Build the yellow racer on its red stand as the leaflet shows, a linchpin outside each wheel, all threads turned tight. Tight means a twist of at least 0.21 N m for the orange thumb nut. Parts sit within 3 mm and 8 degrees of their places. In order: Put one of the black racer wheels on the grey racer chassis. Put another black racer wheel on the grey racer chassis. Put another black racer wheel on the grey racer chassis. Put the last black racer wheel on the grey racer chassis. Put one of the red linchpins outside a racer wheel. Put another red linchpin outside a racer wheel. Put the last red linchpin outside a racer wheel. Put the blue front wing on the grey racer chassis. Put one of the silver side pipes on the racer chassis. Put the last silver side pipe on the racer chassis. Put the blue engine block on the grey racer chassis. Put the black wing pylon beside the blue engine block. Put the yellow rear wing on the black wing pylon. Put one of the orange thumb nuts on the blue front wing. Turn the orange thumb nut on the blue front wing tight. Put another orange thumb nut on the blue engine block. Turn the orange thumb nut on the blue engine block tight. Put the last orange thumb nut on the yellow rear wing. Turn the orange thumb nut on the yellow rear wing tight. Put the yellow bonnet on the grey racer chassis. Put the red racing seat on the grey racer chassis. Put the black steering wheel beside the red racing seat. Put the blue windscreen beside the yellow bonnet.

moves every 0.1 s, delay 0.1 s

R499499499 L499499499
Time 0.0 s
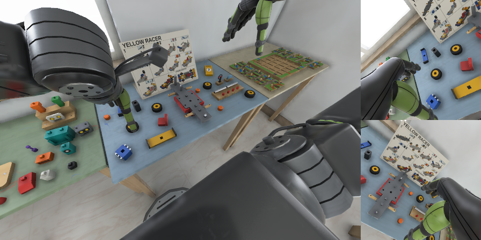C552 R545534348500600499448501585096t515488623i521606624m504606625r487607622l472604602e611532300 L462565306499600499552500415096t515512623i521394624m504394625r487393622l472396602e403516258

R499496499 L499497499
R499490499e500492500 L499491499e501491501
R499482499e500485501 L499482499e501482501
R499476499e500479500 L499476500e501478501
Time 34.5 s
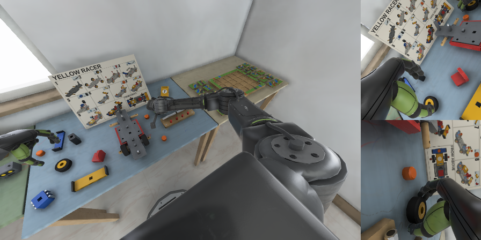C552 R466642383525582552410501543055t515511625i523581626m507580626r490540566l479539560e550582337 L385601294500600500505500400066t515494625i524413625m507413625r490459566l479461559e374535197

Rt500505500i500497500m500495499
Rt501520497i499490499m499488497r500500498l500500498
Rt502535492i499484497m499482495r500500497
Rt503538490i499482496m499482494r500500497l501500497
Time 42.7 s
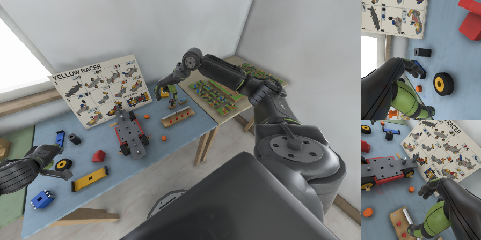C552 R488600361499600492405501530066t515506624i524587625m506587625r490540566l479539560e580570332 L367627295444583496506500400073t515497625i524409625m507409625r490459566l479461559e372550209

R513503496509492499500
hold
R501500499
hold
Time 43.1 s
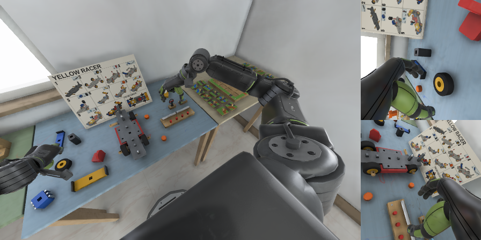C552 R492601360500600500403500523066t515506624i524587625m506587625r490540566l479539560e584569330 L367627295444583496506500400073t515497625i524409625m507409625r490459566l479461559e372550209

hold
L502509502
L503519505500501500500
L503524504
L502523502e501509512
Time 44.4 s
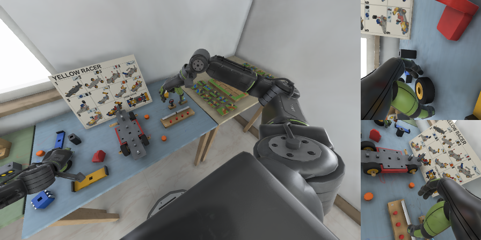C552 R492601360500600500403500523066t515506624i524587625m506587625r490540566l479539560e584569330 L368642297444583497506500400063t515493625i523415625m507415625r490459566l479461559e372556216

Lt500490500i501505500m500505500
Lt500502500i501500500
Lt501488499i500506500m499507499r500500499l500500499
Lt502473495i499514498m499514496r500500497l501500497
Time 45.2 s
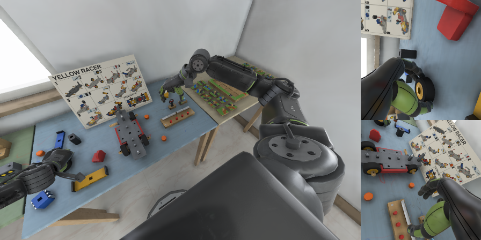C552 R491601360500600500403500523066t515506624i524587625m506587625r490540566l479539560e584569330 L368642297444583497506500400050t516486625i524422625m506421625r490460562l479460556e372556216

Lt500473494i499515497m500516496r500500497l500500498
Lt500478496i499512498m500513497l500500498
Lt500481498i499510499m500511498r500499497l500499498
Rt500498501i499503501m499495499 Ll500499498
Rt500493501i497509501m499478490 Lt501481497r500499498
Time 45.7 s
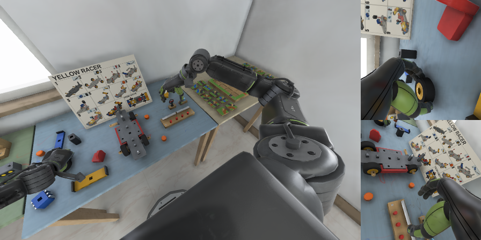C552 R491601360500600500403500523066t515506624i524587625m506587625r490540566l479539560e584569330 L368642297444583497506500400051t515488625i524422625m507421625r490459558l479460553e372556216

Rt500486500i494513500m499464472 Li499509499r500499498l500499499
Rt500485498i493514498m500465460
Rm502481463
hold
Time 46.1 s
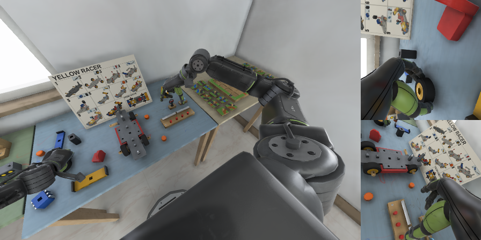C552 R491601360500600500403500523069t515491624i517603625m506546589r490540566l479539560e584569330 L368642297444583497506500400051t515488624i523422625m507421625r490458556l478459551e372556216

Rt500498499
Rm500500497
hold
Lt501478497i499511498m499512497r499499500
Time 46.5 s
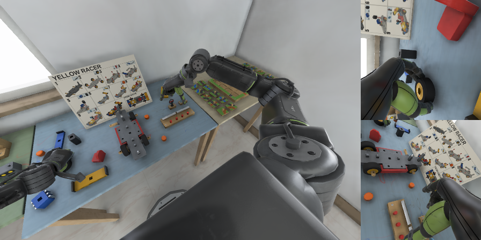C552 R491601360500600500403500523071t515488623i515604624m506544575r490540566l479539560e584569330 L368642297444583497506500400051t515488624i523422625m507421625r490458556l478459551e372556216

hold
Rt500503501i499499500 L500495500
L502482503500498498500t501477497m500512497
Rt500506502i500499500 L505472509500495491500
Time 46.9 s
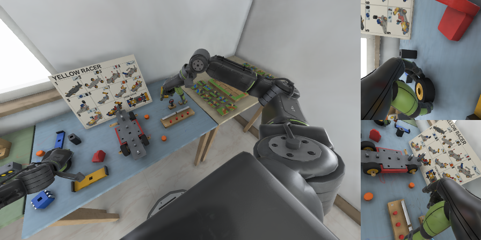C552 R492601360500600500403500523067t515490623i515600625m506544574r490540566l479539560e584569330 L368639297445584496507500400051t515488624i523423625m506421625r490457556l478459551e372555215

Rt500509502i500497501m500500499l500500499 L512473522501488478500
Rt500506501i500498500m500499500l501500500 L517479533502483466500
L520483538502481461500t501478497i499510499
Rt500502499i500499499 L521486538502480460500
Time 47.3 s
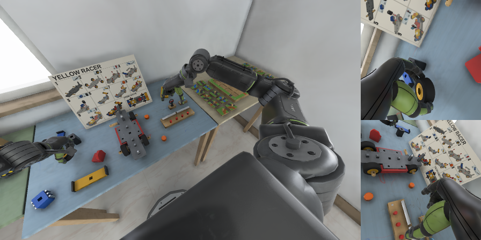C552 R492601360500600500403500523057t515498625i515596626m506543574r490540566l479539560e584569330 L377630310489599489528493404051t515488625i523423625m506421625r490457556l478459551e373549223

Ri500498499 L521489537502479460500
Rt500503500i500497500m500501500 L521491536502479460500
Rt500504500i500495500 L522493535502479460500t501479497m500511497
Rt500507501i500494501 L522496534502480461500
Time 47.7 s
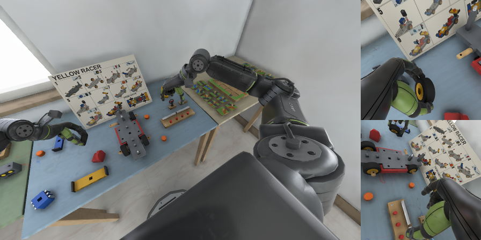C552 R492601360500600500403500523052t515501625i515593626m506544574r490540566l479539560e584569330 L388626327550586497546471416051t515488625i523423626m506421625r490457556l478459551e377556233

Rt500501500i500500499 L523500533502480461500
Rt500503500i500497500 L521505529502481465500
Ri500497500 L514514519502487476500
Ri500495500 L508518509501493488500
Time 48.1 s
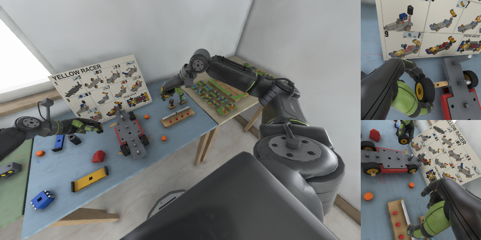C552 R492601360500600500403500523046t515505625i515588626m506544574r490540566l479539560e584569330 L398627340584552516545449427051t515488625i523423626m506421625r490457556l478459551e383570241

Rt500503500i500496500 L504511502501497495500
Ri500497500
Rt500503500i500498500
Rt500503500
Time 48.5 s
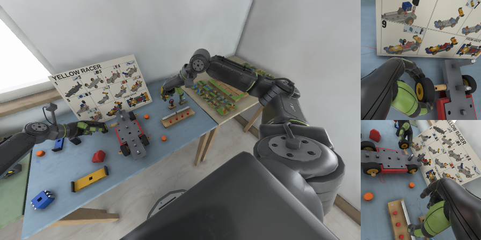C552 R492601360500600500403500523041t515508625i515584626m506544574r490540566l479539560e584569330 L399630341586548518545447428051t515488625i523423626m506421625r490457556l478459551e384573242

Rt500507500i500491500m500500498r500500499l500500499
Rt500498500i500499500m500499500r500500501l499500500 L500500500
Rt500499500i500502500r500500501 L502505501501499499500
Rm500500501 L505508503501499498500e505505505
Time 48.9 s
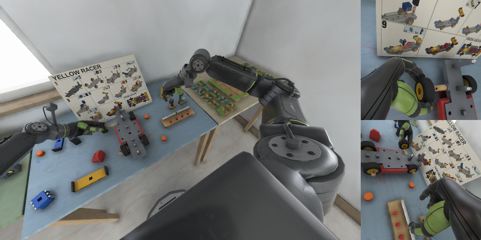C552 R492601360500600500403500523038t515509625i515582626m506543574r490540566l478539559e584569330 L399631342586547519545447428051t515488625i523423626m506421625r490457556l478459551e384574242

L507504503
Rl501500500 L507500504
L507498503
L507499503
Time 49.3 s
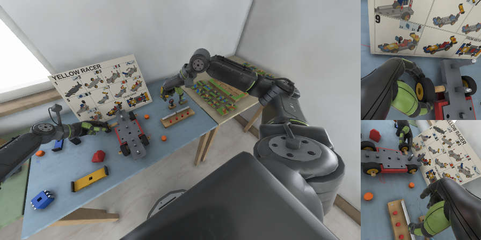C552 R492601360500600500403500523039t515510625i515583626m506544574r490540566l479539560e584569330 L402632343586546520545447428051t515488625i523423626m506421625r490457556l478459551e385575244

L506498503
L508498504
L511498506
L514499508
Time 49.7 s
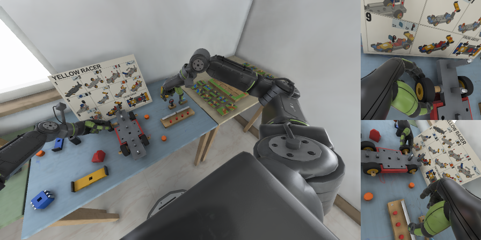C552 R492601360500600500403500523039t515510625i515583626m506544574r490540566l479539560e584569330 L406632346586546520545447428051t515488625i523423626m506421625r490457556l478459551e387575246

L515498508
L513498507
L507498504
hold
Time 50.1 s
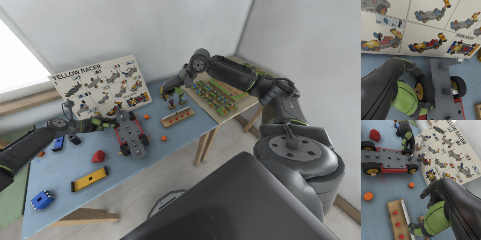C552 R492601360500600500403500523039t515510625i515583626m506544574r490540566l479539560e584569330 L411632349586547519545447428051t515488624i523423626m506421625r490457556l478459551e388575249

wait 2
Lt501482498i499509499m500510498
Lt501492499i499504499m500504499
Lt500501500i500499500m500499500
Lt500502500i500497500m500497500
Lt500504500i500496500m500496500
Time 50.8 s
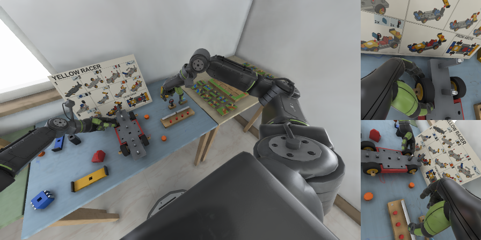C552 R492601360500600500403500523039t515510625i515583626m506544574r490540566l479539560e584569330 L411632349586546520545447428055t514490624i523421626m506420625r490457556l478459551e388575249

Lt500506500i500491500m500492500r500502502l500501502
Lt500504500i500493500m500494500r500501504l500501503
Lt500501500m500497500
Lr500501506l501502503
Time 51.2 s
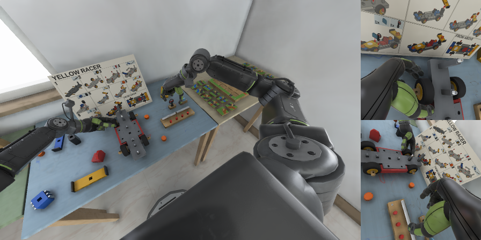C552 R492601360500600500403500523039t515510625i515583626m506544574r490540566l479539560e584569330 L411632349586546520545447428067t514495624i523413626m506413625r490459560l478460554e388575249

Ll501502503
Lr500501505l501501503
Lr500500502
Lr500500502l501500502
Rt500501500i500498500
